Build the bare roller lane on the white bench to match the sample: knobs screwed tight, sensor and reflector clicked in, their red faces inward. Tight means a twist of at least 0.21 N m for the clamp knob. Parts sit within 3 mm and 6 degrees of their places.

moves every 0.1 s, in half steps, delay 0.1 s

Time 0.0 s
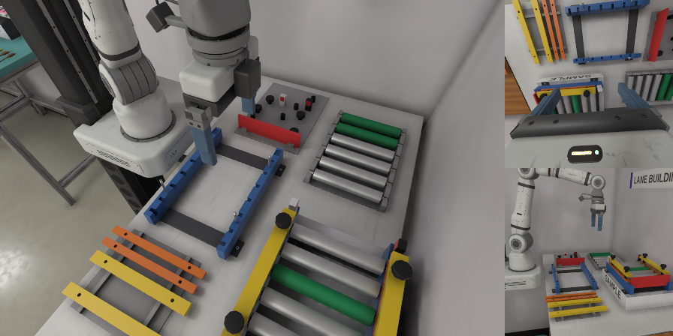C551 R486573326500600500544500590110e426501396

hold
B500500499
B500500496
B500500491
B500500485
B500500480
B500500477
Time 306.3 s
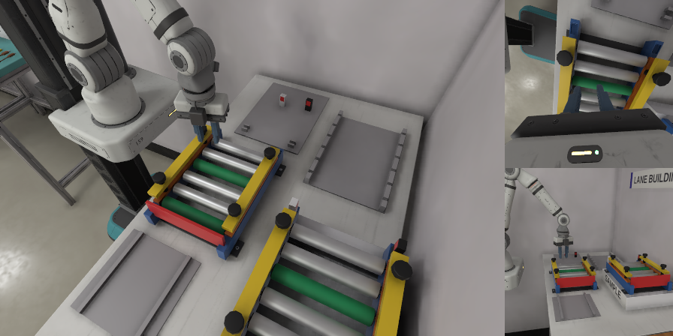C551 R470625379500600499600500491030e411503412

R586514575502460501500
R588516577502462501500
R588514577501462498500
R588514577501460498500
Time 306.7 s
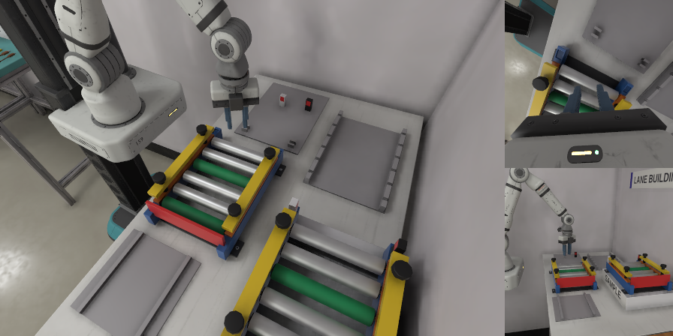C551 R487628394499600500598501518030e422506414

R586514575501460498500
R588516577501460498500
R588516577501460498500
R588514577501460498500
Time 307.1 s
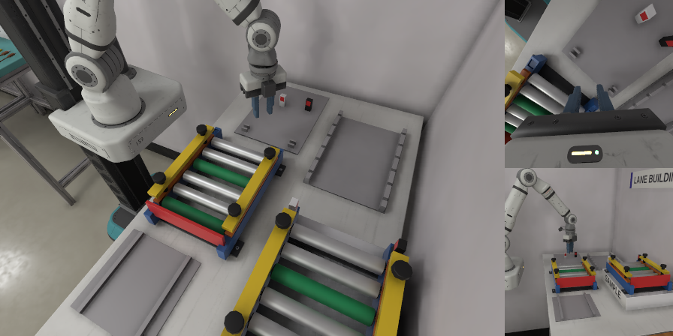C551 R502630408500600499591501541030e431510417

R588514577501460498500
R588514577503460500500
R586514578501460498500
R586516575500462500500
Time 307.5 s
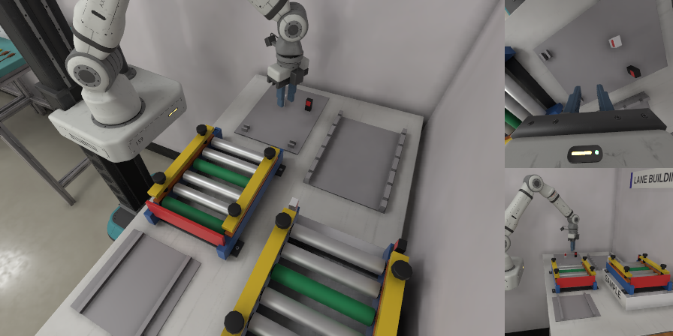C551 R520633423500600500576500564030e444517423

R584520574500462500500
R578526569501464498500
R560532553501470498500
R537534533501478498500
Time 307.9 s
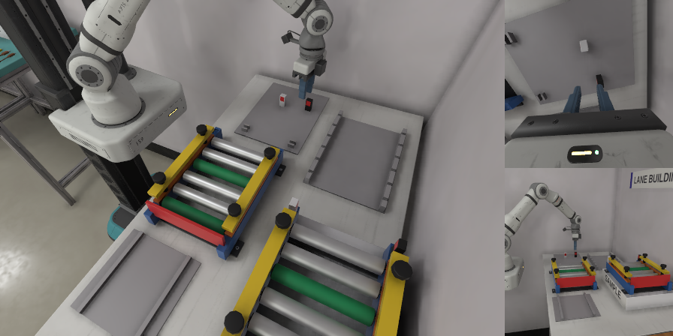C551 R537638439500600500556500583030e459530431

R516522515
R506508505501496498500
hold
R498500499
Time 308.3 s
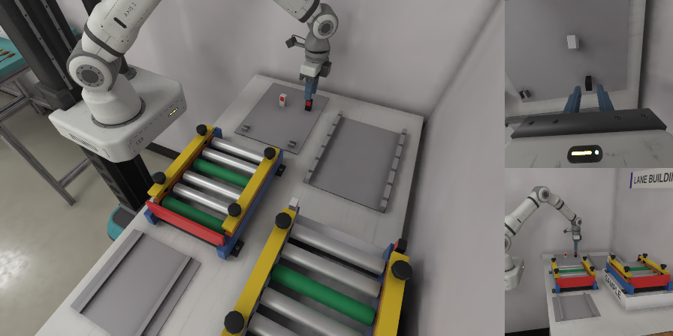C551 R539641441500600500551500586030e461533432

hold
R498504499
R500512500
R500526500
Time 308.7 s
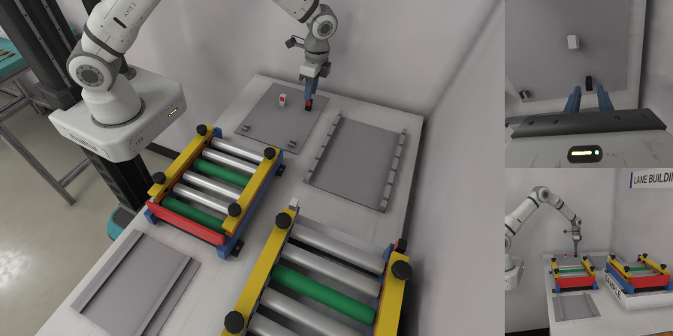C551 R539642440500600500551500586030e461533432

R500536500
R500534500
R500526500
R500512500
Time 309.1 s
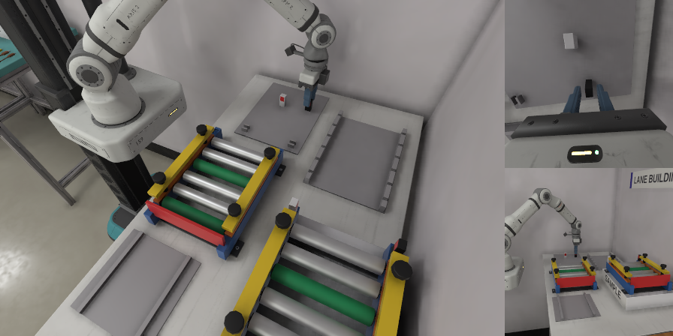C551 R539648440500600500551500586030e464536432

hold
hold
R500500500500500500470
hold
hold
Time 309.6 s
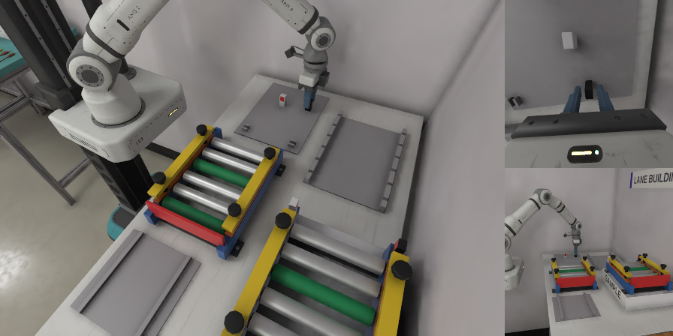C551 R539649440500600500551500586026e464536432

hold
hold
hold
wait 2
R500488500
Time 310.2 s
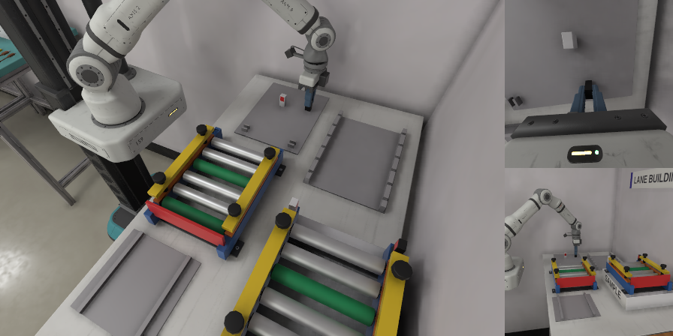C551 R539649440500600500551500586013e464536432

R500478500
R500466500
R498462499500502500500
R494456488500514500500
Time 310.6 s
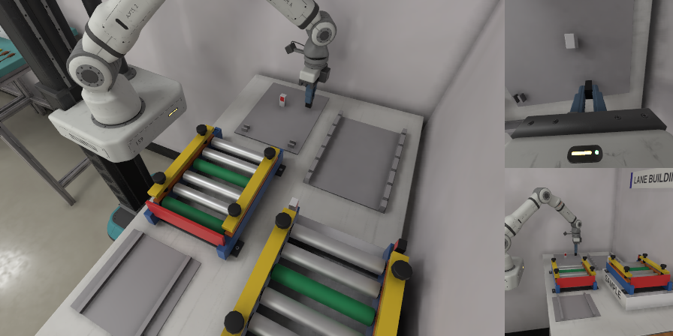C551 R539644440500600500552500586013e462534432

R487456475500526500500
R479462459500536500500
R473474449499540502500
R472484441499542502500
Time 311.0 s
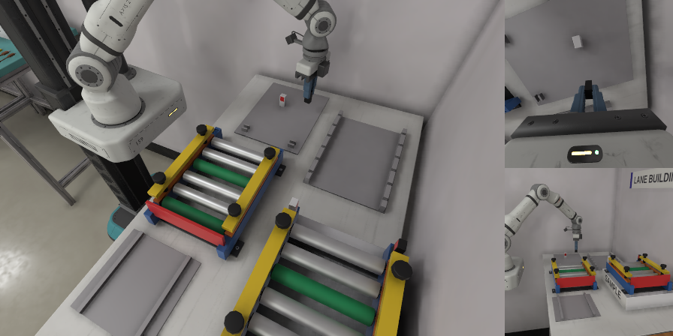C551 R536636433500600500569500572013e457528428

R470490440500542500500
R469492439500542500500
R470494440500542500500
R470496440499540502500
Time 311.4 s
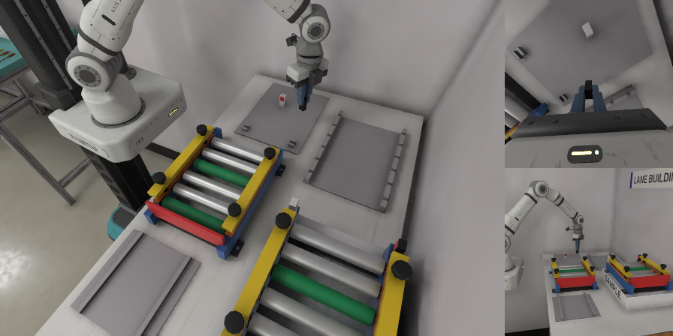C551 R530635421500600500587500549013e453524423

R470496440499540502500
R469494441500542500500
R469496441500542500500
R470496440500542500500
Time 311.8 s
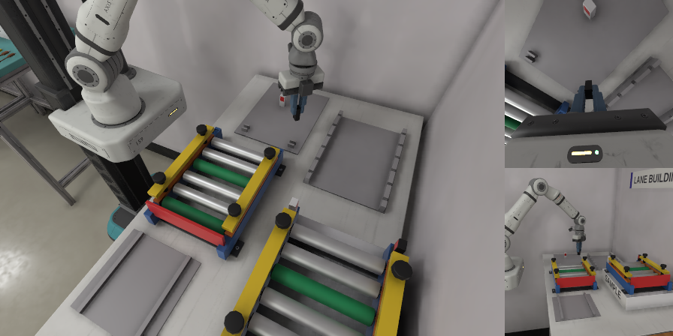C551 R524634409500600501597500522013e449521417

R470496440499540502500
R470496440499542502500
R470496440498542499500
R470498440498542499500
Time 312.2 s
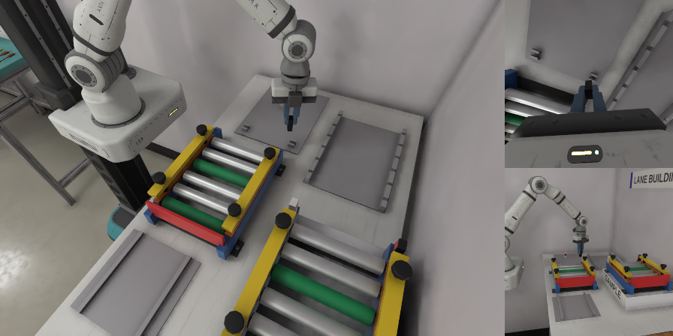C551 R518633397500600500600500493013e445519412

R469500441500540500500
R471504443499540502500
R471510445499538502500
R479518459500532500500
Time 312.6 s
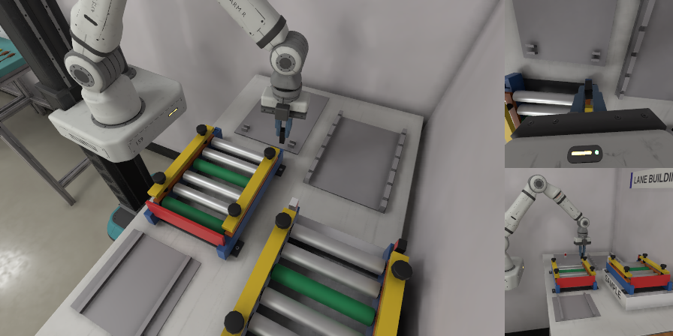C551 R512634385500600500594500466013e443518407

R486520472500524500500
R494516488500514500500
R498506496
hold
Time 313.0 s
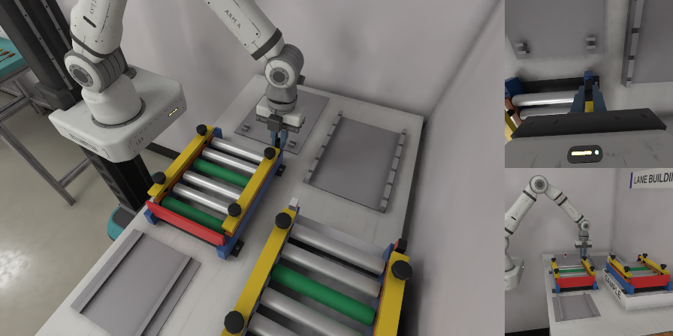C551 R510637382500600500589500455013e443519405

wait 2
R500502500
R500504500
R500510500
R499512502
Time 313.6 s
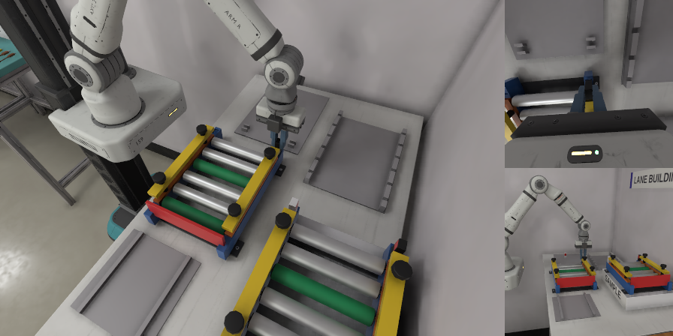C551 R510638382500600500590500456013e444519405

R497510500
hold
hold
R500508500
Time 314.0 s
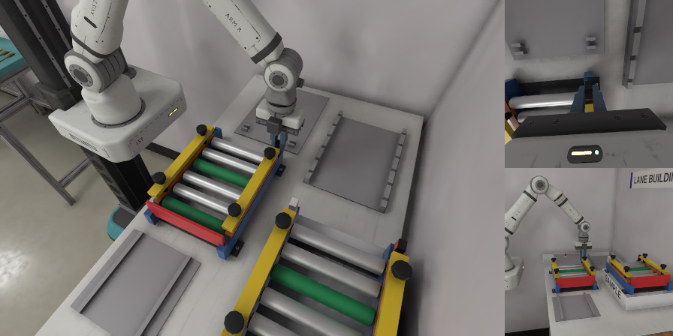C551 R510639382500600500590500456013e444520405

R500512500
R500518500
R500522500
R500522500
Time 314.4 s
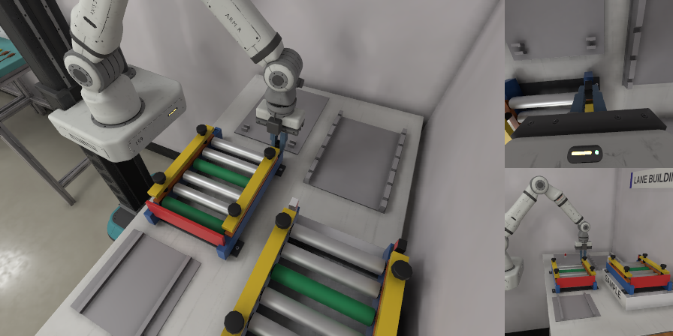C551 R510639382500600500590500456013e444520404

hold
R500514500
R500506500
R500500500
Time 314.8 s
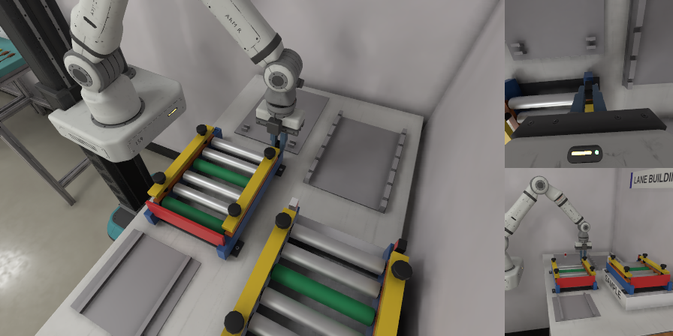C551 R510640382500600500590500456013e444520404

R500494500
hold
hold
R500494500499500502513
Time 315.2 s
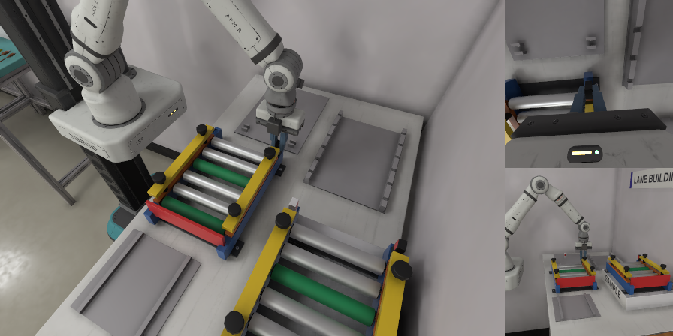C551 R510640382500600500590500456013e444520405

hold
hold
hold
R497498500
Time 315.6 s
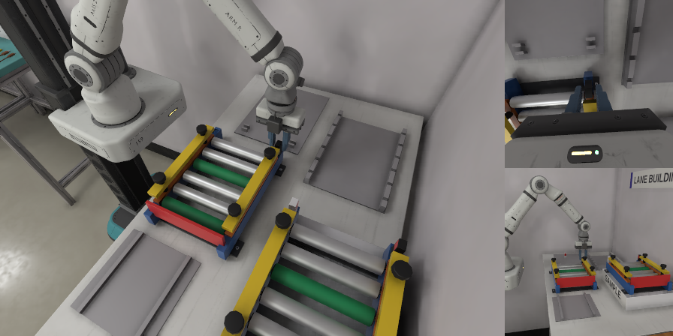C551 R510639382500600500590500456026e444520405

R497478500
R499458502500498500504
R502450514500488500500
R504458531500474500500
